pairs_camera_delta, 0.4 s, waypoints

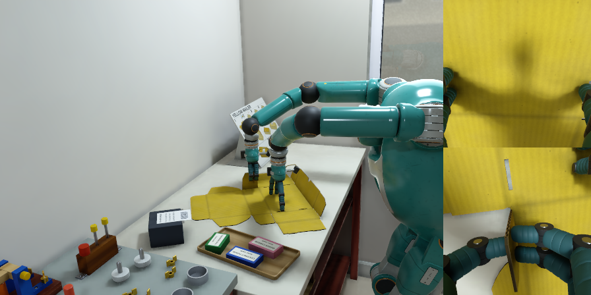R 133 137 1674, 7 95 30, 3 30 -95, 0, tips 0 -13 128, 12 2 129, -12 4 130. L 219 201 1545, 3 95 31, 9 30 -95, 126, tips 0 76 145, 12 -74 146, -12 -74 146. Base. Camera 693, -7 -95 -30

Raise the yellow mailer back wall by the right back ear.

R: position x=+11 y=-3 z=+4 rotation rx=+0.0 ry=-1.8 rz=+0.5 thumb thumb_x=+0 thumb_y=+11 thumb_z=-7 index index_x=+0 index_y=-10 index_z=-6 middle middle_x=+0 middle_y=-12 middle_z=-7 | L: position x=+5 y=+19 z=+3 rotation rx=-1.8 ry=+1.0 rz=+0.0 grip=-9 thumb thumb_x=+0 thumb_y=-14 thumb_z=+4 index index_x=+0 index_y=+21 index_z=+6 middle middle_x=+0 middle_y=+1 middle_z=+1
